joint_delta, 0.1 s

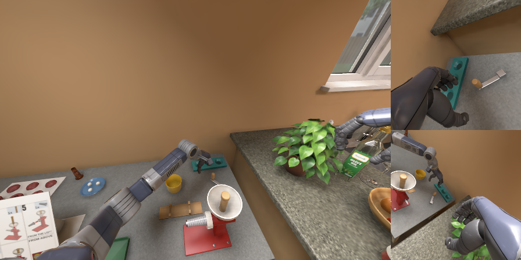R joints 80 100 -44 83 115 -102 -21, 403 -362 507, 0 0 -100, 76 65 0, 42, tips 15 18 124, 21 76 125, 4 75 126, -12 76 122, -28 78 109. L joints 11 56 -54 63 40 -64 5, 634 17 145, 0 0 -100, -85 52 0, 64, tips 15 -7 124, 21 -86 125, 4 -86 125, -13 -87 121, -27 -86 110. Torso joints 701. Base. Camera 122 10 723, 84 9 -54, 11 -99 0

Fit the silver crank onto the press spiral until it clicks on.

R500500500500500500500499t500500500i500501500m500500500r500499500l500500500 L417506502418423548619483t500491500i500507500m500507500r500509500l500507499 B500500500
